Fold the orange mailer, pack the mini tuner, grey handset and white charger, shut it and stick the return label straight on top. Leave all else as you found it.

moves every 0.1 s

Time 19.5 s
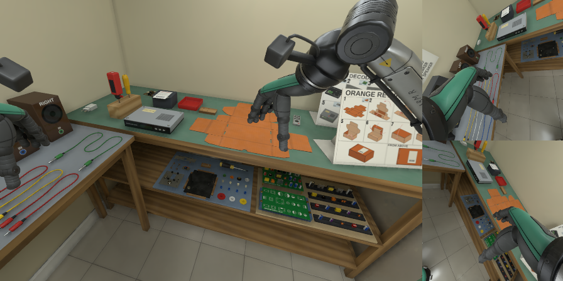C533 R532546336500600500466500594096t515488623i521606624m504606625r487607622l472604602e608545291 L418555315500600500534500406096t515512623i521394624m504394625r488393622l472396602e381544231 E480526

hold
B501500499
B504502496
R500500500 B508503491
B512505485
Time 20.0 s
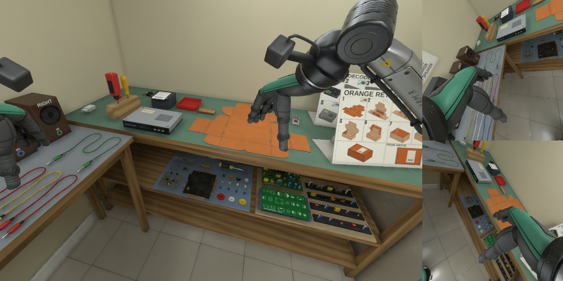C533 R532546336500600500466500594096t515488623i521606624m504606625r487607622l472604602e608545291 L418555315500600500534500406096t515512623i521394624m504394625r488393622l472396602e380544231 E480526

B516506480
L500500501 B520508476
B524509472
B528511468
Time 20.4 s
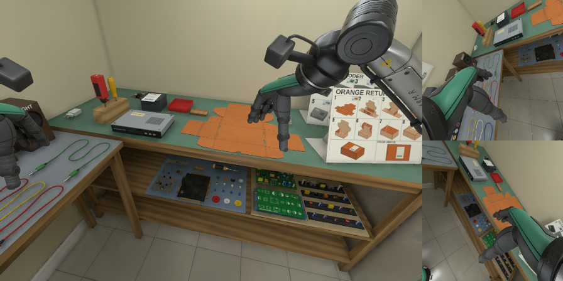C533 R532546336500600500466500594096t515488623i521606624m504606625r487607622l472604602e608545291 L418555315500600500534500406096t515512623i521394624m504394625r488393622l472396602e380544233 E480526

B531512464
B534513460
B537513457
B539514454
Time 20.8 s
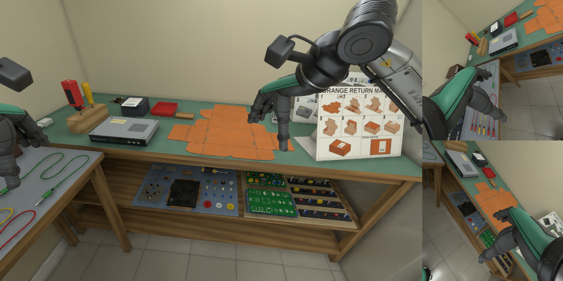C533 R532546336500600500466500594096t515488623i521606624m504606625r487607622l472604602e608545291 L418555315500600500534500406096t515512623i521394624m504394625r488393622l472396602e380544235 E480526

B541515451
B543516449
B545516447
B547516446
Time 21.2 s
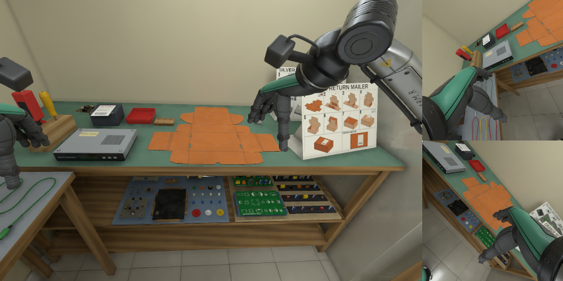C533 R532546336500600500466500594096t515488623i521606624m504606625r487607622l472604602e608545291 L418555315500600500534500406096t515512623i521394624m504394625r488393622l472396602e381544231 E480526

B547516445
B547517445
B547517445
B547517446
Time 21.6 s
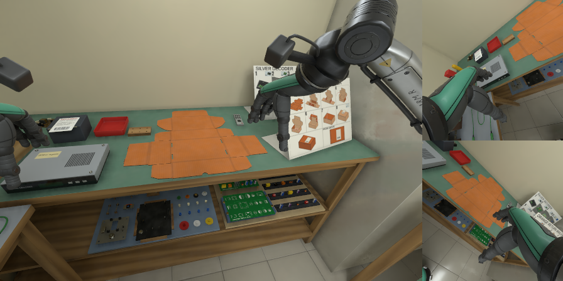C533 R532546336500600500466500594096t515488623i521606624m504606625r487607622l472604602e608545291 L418555315500600500534500406096t515512623i521394624m504394625r488393622l472396602e381544231 E480526

B546516447
B544516448
B543515449
B541515451
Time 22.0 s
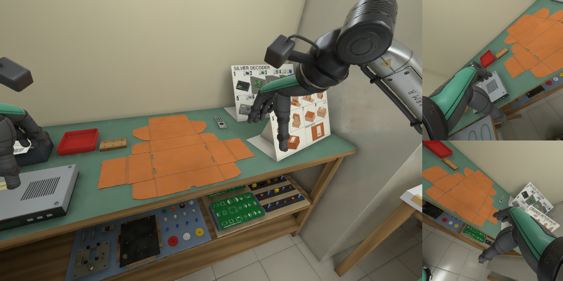C534 R532547336500600500466500594096t515488623i521606624m504606625r487607622l472604602e609545291 L418555315500600500534500406096t515512623i521394624m504394625r488393622l472396602e381544231 E480526

B539514454
B536513458
B533512461
B530511465
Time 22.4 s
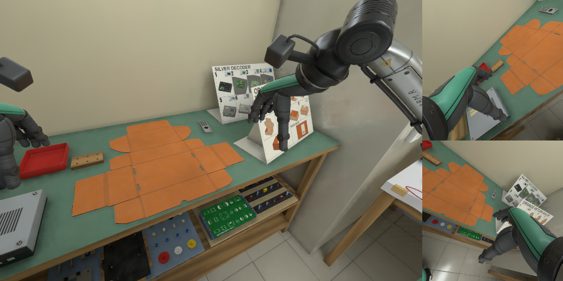C534 R532547336500600500466500594096t515488623i521606624m504606625r487607622l472604602e609545291 L418555315500600500534500406096t515512623i521394624m504394625r488393622l472396602e381544231 E480526

B527510468
B523509473
B519508477
B515506482
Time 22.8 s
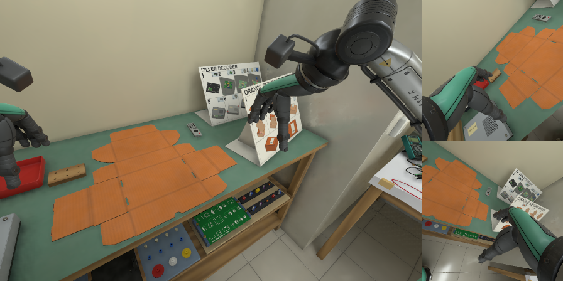C534 R532547336500600500466500594096t515488623i521606624m504606625r487607622l472604602e609545290 L418555315500600500534500406096t515512623i521394624m504394625r488393622l472396602e381544230 E480526

B512504486
B507503492
hold
hold
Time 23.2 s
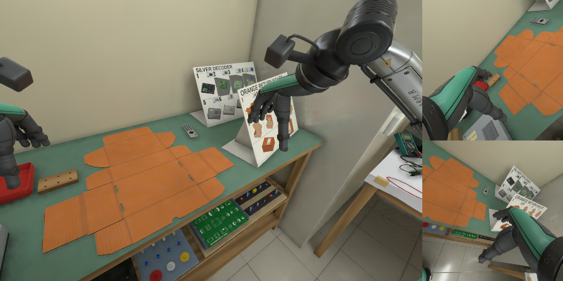C534 R532547336500600500466500594096t515488623i521606624m504606625r487607622l472604602e608545290 L418555315500600500534500406096t515512623i521394624m504394625r488393622l472396602e381544230 E480526

hold
hold
hold
hold
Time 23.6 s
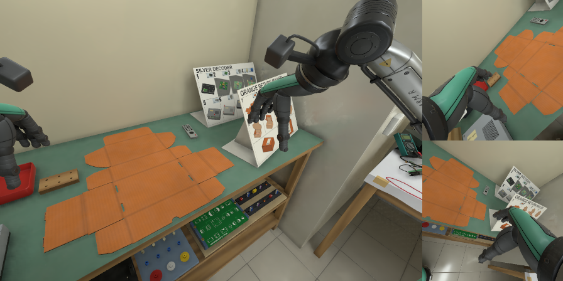C533 R532546336500600500466500594096t515488623i521606624m504606625r487607622l472604602e608545291 L418555315500600500534500406096t515512623i521394624m504394625r488393622l472396602e381544231 E480526

hold
hold
E502501
E519506
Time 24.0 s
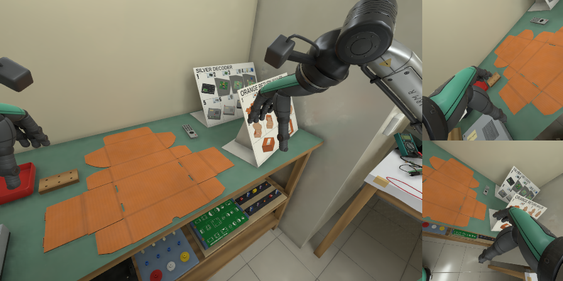C533 R532546336500600500466500594096t515488623i521606624m504606625r487607622l472604602e608545291 L418555315500600500534500406096t515512623i521394624m504394625r488393622l472396602e381544231 E480526

E548515
E578525
E595531
E590529
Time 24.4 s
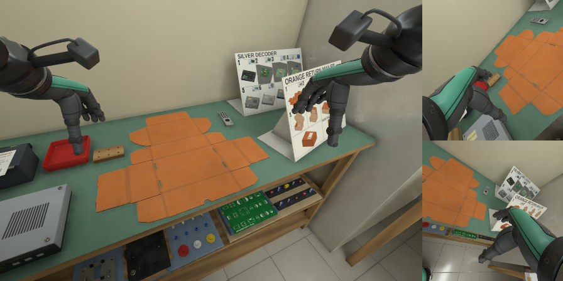C539 R557545326500600500489500599096t515488623i521606624m504606625r487607622l472604602e620543264 L442553333500600500511500401096t515512623i521394624m504394625r488393622l472396602e385542260 E494530

E563521
hold
hold
hold
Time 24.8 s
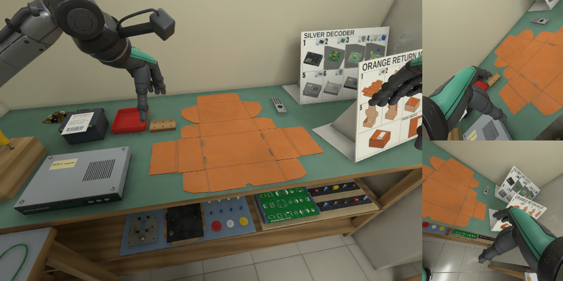C543 R577543312500600500511500599096t515488623i521606624m504606625r487607622l472604602e625542239 L465552344500600500490500401096t515512623i521394624m504394625r488393622l472396602e395541285 E507534

hold
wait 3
Li499500500m500505500r500501500
Li497500500m500529496r500518501l500505503
Li496500500m501553477r501548490l503533506
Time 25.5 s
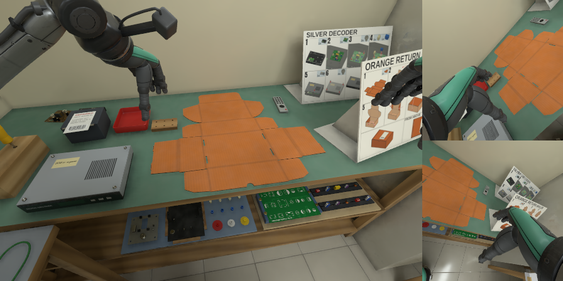C543 R577543312500600500511500599096t515488623i521606624m504606625r487607622l472604602e625542238 L466552344500600500489500401096t515512623i520394624m504404625r488398622l472397603e395541285 E507534

Li495500500m502552460r502562461l507560489
Lm502531456r502544450l507557460
Lm501511472r501517458l502529455
Ll501505470
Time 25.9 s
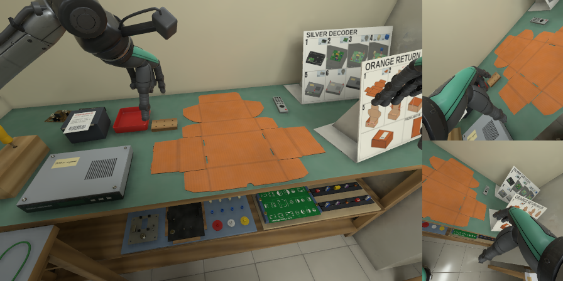C543 R577543312500600500511500599096t515488623i521606624m504606625r487607622l472604602e625542238 L466552344500600500489500401072t515512623i515395624m506456578r490460574l478463571e395541285 E507534

Lm500500496r500500494l501499491
Lr501500498l501500498
Lm500500499r501500498l501500498
Ri499500500m500491500r500498500
Ri497500500m500470494r500475500l501490505 Lr500500499l500500498
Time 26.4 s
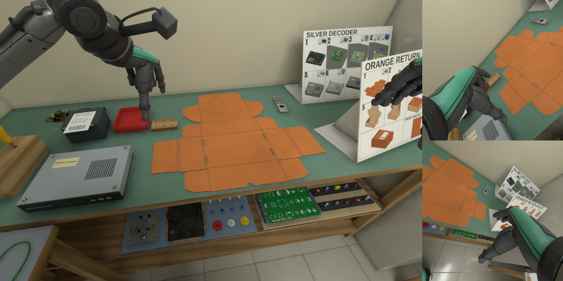C543 R577543312500600500511500599096t515488623i521606624m504604625r487606622l472604602e625542238 L466552344500600500489500401072t515512623i515395624m506456574r490460566l479461561e395541285 E507534

Ri495500500m501447474r501445484l504460505
Ri495500500m502450453r502441459l507438483
Rm502471457r502462447l506449456
Rr501488462l503476456
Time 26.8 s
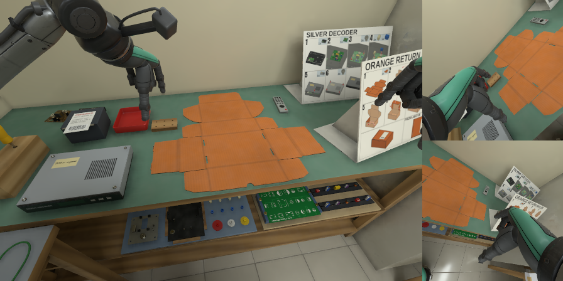C543 R577543312500600500511500599072t515488623i515605624m506545582r489541583l478541587e625542238 L466552344500600500489500401072t515512623i515395624m506457574r490460566l479461560e395541285 E507534

Rr501499484l500498475
Rr501500495l500501492
Rl500501497
Rr500500499
Rl500500499
R499501500
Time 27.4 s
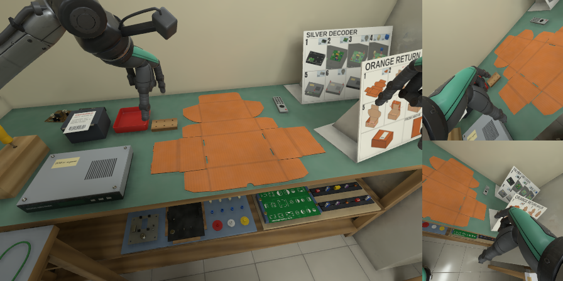C543 R577543312500600500511500599072t515488623i515605624m506544575r490540566l478539560e625542238 L466552344500600500489500401072t515512623i515395624m506457574r490460566l479461560e395541285 E507534

R496502499499499502500
R491505499497497505500
R487507499496496507500e500501500
R482510498495494509500e500500499
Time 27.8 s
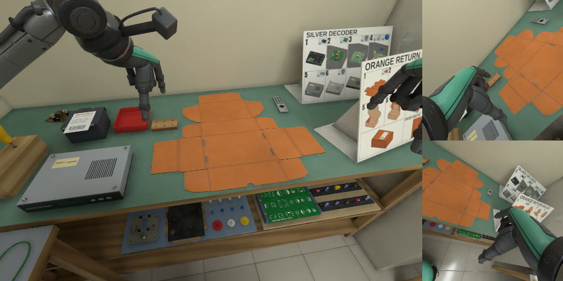C543 R574545312496600497508503600072t515488623i515605624m506544575r490540566l478539560e625543239 L466552344500600500489500401072t515512623i515395624m506457574r490460566l479461560e395541285 E507534

R478511496493493512500e500501499
R473512494491493515500e500503500
R469512492490493518500e500503500
R466511491489493521500e500504499
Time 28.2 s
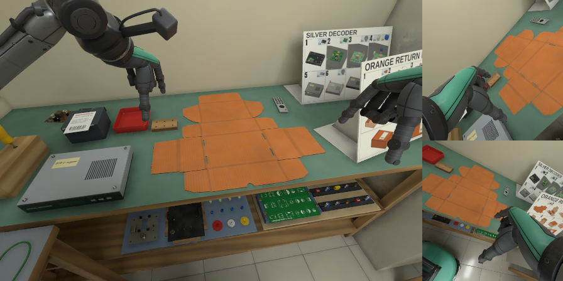C543 R564550309480597485498514599072t515488623i515605624m506544575r490540566l478539560e625543239 L466552345500600500489500401072t515512623i515395624m506457574r490460566l479461560e395541285 E507534

R463509489487493524500e500505498
R461503487485494527500e500504498
R460498486483495530500e499505499
R461493487481497533500e499506499
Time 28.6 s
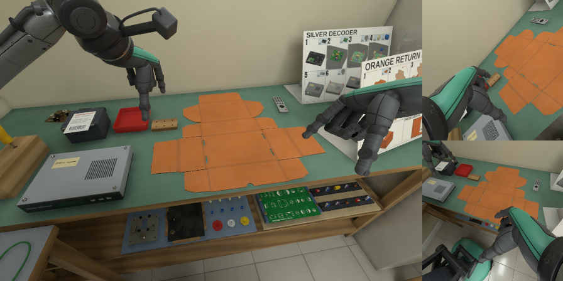C543 R546551303447576462479531593072t515488623i515605624m506544575r490540566l478539560e625545239 L466552345500600500489500401072t515512623i515395624m506457574r490460566l479461560e395541285 E507534

R464487489479499535500e499507498
R468480493476501536500e499506499
R473474500474504537500e499506499
R480471508471507538500e499506499
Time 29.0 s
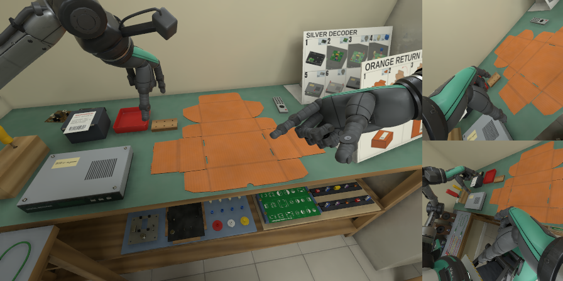C543 R533544299423535446462543582072t515488623i515605624m506544575r490540566l478539560e624548239 L466552345500600500489500401072t515512623i515395624m506457574r490460566l479461560e395541285 E507534

R488472516467510539500e499508497
R494476522464510538500e498510498
R497484525460509537500e497514498
R497490526456508537500e495518499
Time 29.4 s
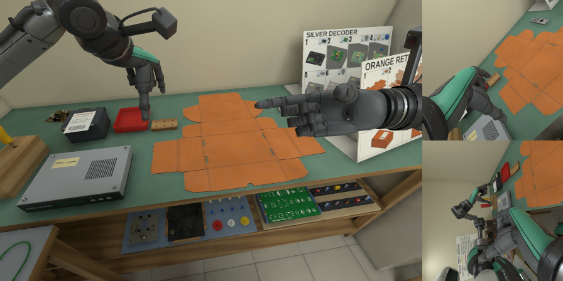C543 R527531306416467456446554564072t515488623i515605624m506544575r490540566l478539560e623552238 L466552344500600500489500401072t515512623i515395624m506457574r490460566l479461560e395541285 E507534

R496492530453507538500e493520501
R496489537449507537500e492518504
R501487548444508535500e492515508
R508490556439507534500e492510511
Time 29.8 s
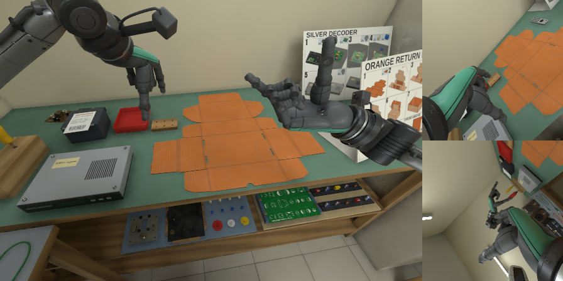C543 R528523325450415516419552528072t515488623i515605624m506544575r490540566l478539560e620559240 L466552344500600500489500401072t515512623i515395624m506457574r490460566l479461560e395541285 E507534

R514496559435504534500
R515502555434501535500
R513508545436500535500
R508512533438498535500
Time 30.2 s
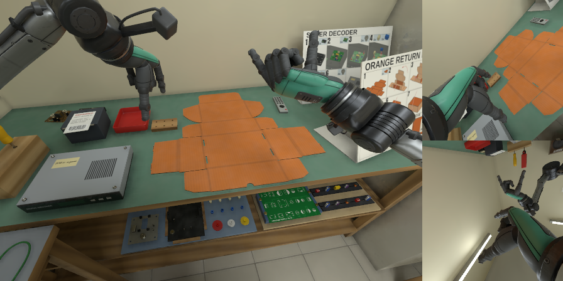C543 R534526349486449585402519496072t515488623i515605624m506544575r490540566l478539560e618560246 L466552344500600500489500401072t515512623i515395624m506457574r490460566l479461560e395541285 E507534

R501516519440497534500
R494517506442497533500e495494515
R489517494444497530500
R486516485447497527500
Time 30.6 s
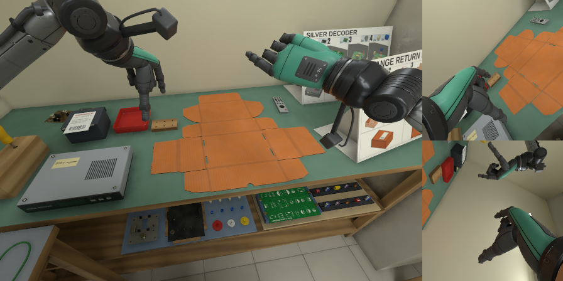C543 R533536354489523597405469497072t515488623i515605624m506544575r490540566l478539560e616558252 L466552345500600500489500401072t515512623i515395624m506457574r490460566l479461560e395541285 E507534

R485517478449498522500
R490517475452500517500
R499520477456502511500
R509525480461505506500
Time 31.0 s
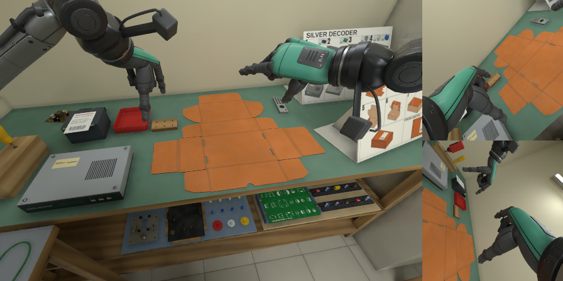C543 R529546344476575562415453525072t515488623i515605624m506544575r490540566l478539560e614555256 L466552345500600500489500401072t515512623i515395624m506457574r490460566l479461560e395541285 E507534

R518528485466507501500
R525530489471508497500
R529529492475508495500
R530526493479508494500
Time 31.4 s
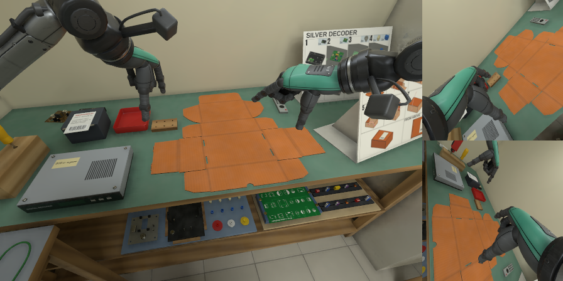C543 R538558337483595527419471550072t515488623i515605624m506544575r490540566l478539560e616553255 L466552345500600500489500401072t515512623i515395624m506457574r490460566l479461560e395541285 E507534

R528523494483508494500
R524519494486506494500
R519514495490505496500
R513509497493503497500
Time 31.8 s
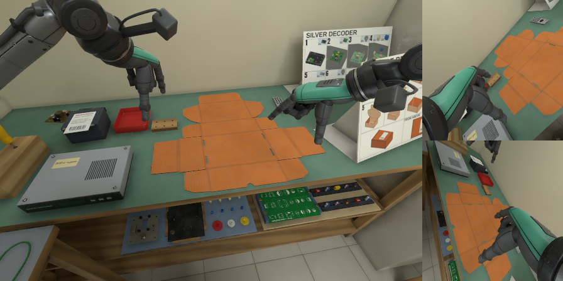C543 R548567334491599509422488562072t515488623i515605624m506544575r490540566l478539560e617551253 L466552345500600500489500401072t515512623i515395624m506457574r490460566l479461560e395541285 E507534

R507505498
hold
hold
R500499500
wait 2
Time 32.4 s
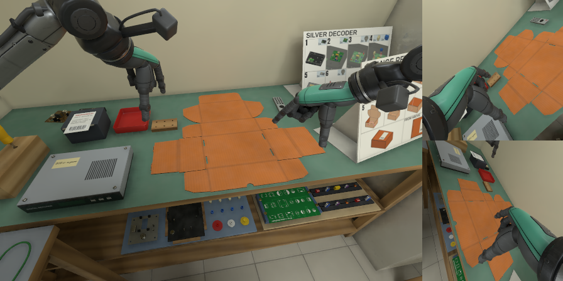C543 R550568334493600506423491563072t515488623i515605624m506544575r490540566l478539560e618551253 L466552345500600500489500401072t515512623i515395624m506457574r490460566l479461560e395541285 E507534

hold
R506513510500495500500t500503501i500491502 L510516497501511499500t500497501i500509502
R513526520500489500500t500509502i500486502 L520532495502522499500t500491502i500514502
R517534527499485500500t500511501i500484497 L525542494503528499500t500489501i500516497
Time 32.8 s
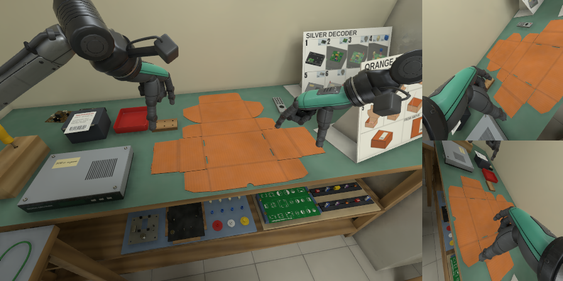C543 R552573338493600505419491557064t515491624i515597625m506544575r490540566l478539560e616553255 L470558344501600501475501403064t515509624i515403625m506457574r490460566l479461560e394544284 E507534

R517533527500485500500t500511500i500488492 L526541495503528498500t500489500i500512492
R516532526501485500500t500509498i500489486 L526542495503528497500t500491498i500511486
R515530524501486499500t500509492 L525541494503528497500t500491492
R510519516t500512485i500497493 L525541494503528498500t500488485i500503493
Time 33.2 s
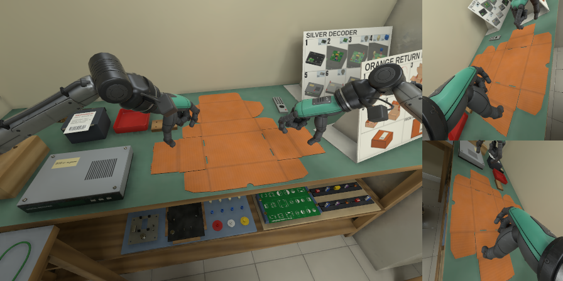C543 R559587349492600503408491537040t516507620i515580612m506544575r490540566l478539560e609557262 L481577341505600504436506423039t516493620i515420612m506457574r490460566l479461560e392551280 E507534

R504507506500497500500t501512489i500499500l501500499 L524539495503526498500t501488489i500501500
Rt500511500i502489495m500500498r500501498l501500498 L516525496502517498500t500489500i502511495m500500498r500500498l500499498
R500499499t500499500i501499497m500499500r500500501l501500500 L506509498501507499500t500501500i501501497m500500501r499500500l500499500
Rt499499498i500501500r500500501 Lt499501498i500499500m500500501
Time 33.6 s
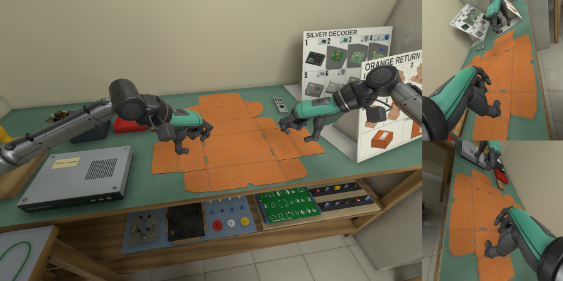C543 R560588350491600503407491537026t516518615i516573608m506544574r490540565l479539559e608558264 L487585340507600505422509438026t516482615i516427608m506457573r490460565l479461559e394556280 E507534

Rt500498492i500505499m500500501l500500501 Lt500502492i500495499m500500501r500500501l500500501
Ri500502499 L500500500i500498499
R505512497 L495512496
R515533492 L487534488501500499500e484501480
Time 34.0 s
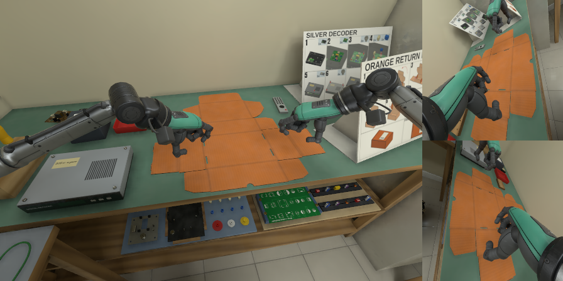C543 R561591349492600503407491537030t516516607i516578608m506544575r490540566l479539560e608558263 L485589339507600505422509438030t516484607i516422608m506457574r490460566l478460560e393556279 E507534

R519548489501500501500 L482549484e479502473
R517548490 L483550485501500499500
R511539493 L489541490
R504530497 L496532495
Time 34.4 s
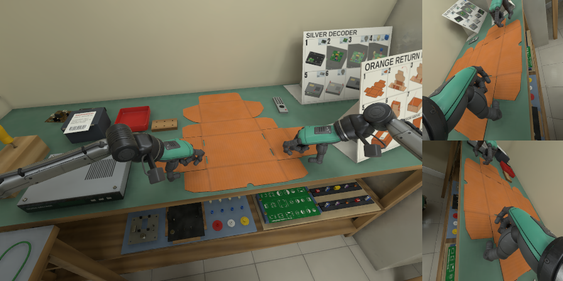C543 R567609346490599504408490537030t516516607i516578608m506544575r490540566l479539560e610564257 L480607334508599506422510438030t516484607i516422608m506457574r490460566l478461560e387557270 E507534

R500519500 L501520499
R499509500 L502509500
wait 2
R499503500
hold
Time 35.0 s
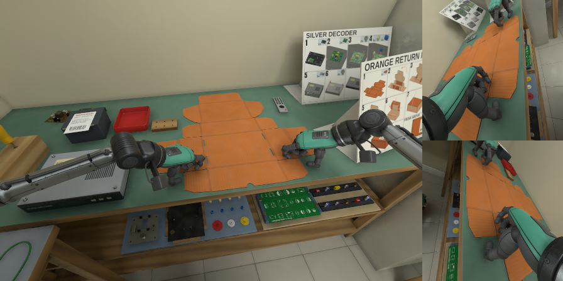C543 R567612346491600504408490537030t516516607i516578608m506544575r490540566l479539560e609565257 L480611334508599506422510438030t516484607i516422608m506457574r490460566l478461560e388559269 E507534

hold
L500500501
hold
hold
Rt500499501
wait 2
Rt499499500 L501501501
L501503501
hold
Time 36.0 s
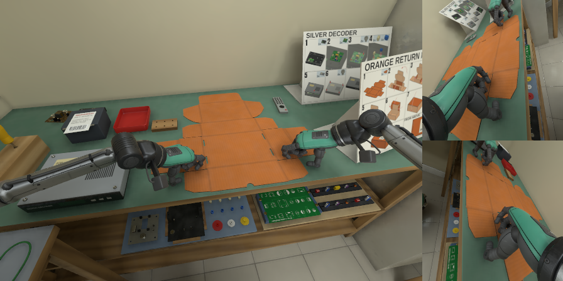C543 R567612346491600504408490537031t516515607i516578608m506544575r490540566l479539560e609565257 L480612334508599507422510438030t516484607i516422608m506457574r490460566l478461560e388559270 E507534

L500501500
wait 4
L500501500
Rt500499500
hold
hold
R496502500 L504501502500500499500t500501500
R491501499500500502500 L507501504
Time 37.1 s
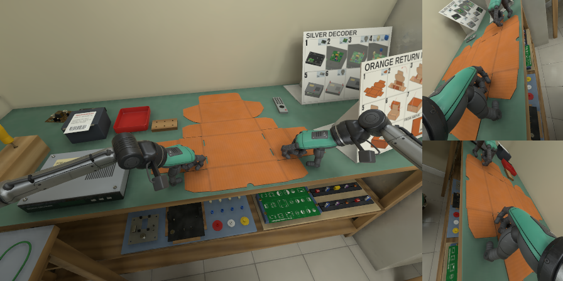C543 R566612346491600504408490537031t515515607i516578608m506544575r490540566l479539560e609565257 L481612334508599506422511438030t516484607i516422608m506457574r490460566l478461560e388560270 E507534

R488501499500500503500 L509500504501500498500
R490500499501500504500t501500500 L509499503503500497500
R493496499503500506500 L506495502505500494500t500501500
R493492498503500509500 L504491501506501492500t501499500
